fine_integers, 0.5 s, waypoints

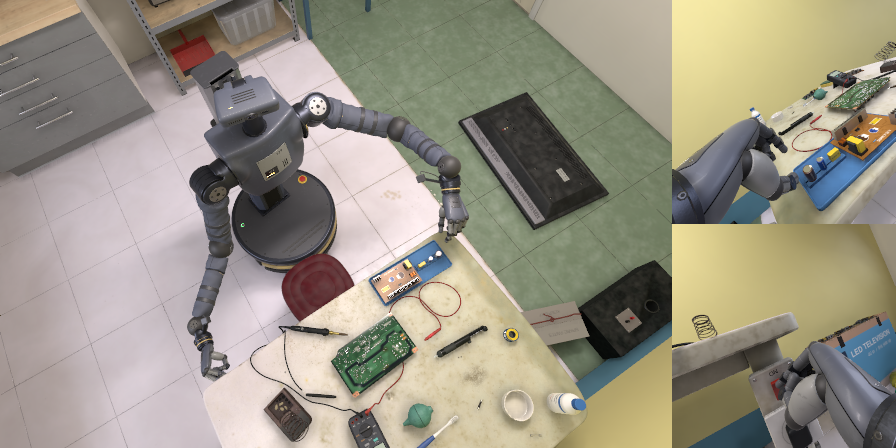R 539 -576 649, 91 35 -24, 42 -77 48, 0, tips 21 44 80, 17 49 125, 6 44 75, -10 40 66, -22 39 60. L 693 260 867, 32 -41 -86, -79 38 -48, 20, tips 15 -22 124, 15 -71 126, 6 -44 74, -10 -40 66, -21 -39 60. Base. Camera 847 -287 2137, -31 22 -93, 65 76 -4
53880,-57616,64937,21690,10315,18747,0,2111,4415,8047,1698,4904,12491,645,4380,7453,-1018,3999,6646,-2196,3905,5964,69312,26033,86679,-14949,25545,-8194,2019,1527,-2207,12403,1539,-7081,12566,631,-4371,7412,-969,-4016,6649,-2116,-3904,5977,0,0,0

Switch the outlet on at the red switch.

54639,-57686,64935,21704,10305,18708,0,2085,4376,8061,1676,4710,12407,647,4379,7442,-1018,4000,6636,-2182,3924,5949,70703,24331,85145,-17873,25119,-4072,2042,1527,-2159,12423,1527,-7108,12569,621,-4377,7354,-973,-4019,6674,-2054,-3908,5971,-12,0,-4
